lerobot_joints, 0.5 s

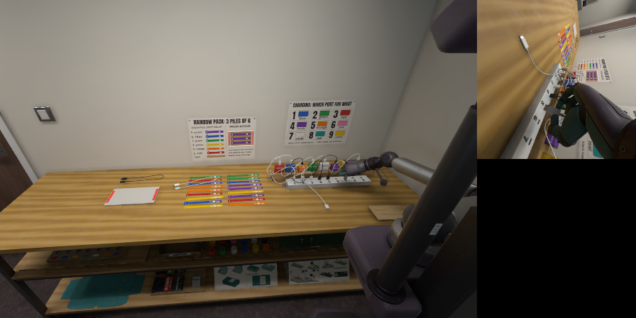R joints 68 97 87 94 114 -43 86, 615 -47 110, 63 3 -78, -5 100 0, 5, tips 19 32 107, 18 60 108, 6 45 63, -10 43 56, -22 42 51. Torso joints 723. Base. Camera -382 535 823, 85 1 -52, 0 -100 0
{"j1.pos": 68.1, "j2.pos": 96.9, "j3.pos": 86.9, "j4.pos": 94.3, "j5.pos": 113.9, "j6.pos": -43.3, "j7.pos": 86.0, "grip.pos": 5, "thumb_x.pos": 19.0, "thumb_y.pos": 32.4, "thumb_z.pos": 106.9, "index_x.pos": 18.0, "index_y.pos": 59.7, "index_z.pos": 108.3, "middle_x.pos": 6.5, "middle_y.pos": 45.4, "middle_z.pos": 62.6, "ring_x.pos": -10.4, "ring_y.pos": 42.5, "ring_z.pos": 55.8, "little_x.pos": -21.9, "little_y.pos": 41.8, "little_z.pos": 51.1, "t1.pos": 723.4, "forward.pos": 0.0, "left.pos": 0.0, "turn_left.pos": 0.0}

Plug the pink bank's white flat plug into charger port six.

{"j1.pos": 63.5, "j2.pos": 112.6, "j3.pos": 93.5, "j4.pos": 84.0, "j5.pos": 113.2, "j6.pos": -36.2, "j7.pos": 57.4, "grip.pos": 0, "thumb_x.pos": 20.7, "thumb_y.pos": 51.6, "thumb_z.pos": 95.6, "index_x.pos": 22.5, "index_y.pos": 41.4, "index_z.pos": 96.3, "middle_x.pos": 6.5, "middle_y.pos": 45.5, "middle_z.pos": 62.6, "ring_x.pos": -10.6, "ring_y.pos": 42.6, "ring_z.pos": 55.5, "little_x.pos": -21.5, "little_y.pos": 41.8, "little_z.pos": 51.1, "t1.pos": 723.5, "forward.pos": 0.1, "left.pos": 0.0, "turn_left.pos": 0.0}
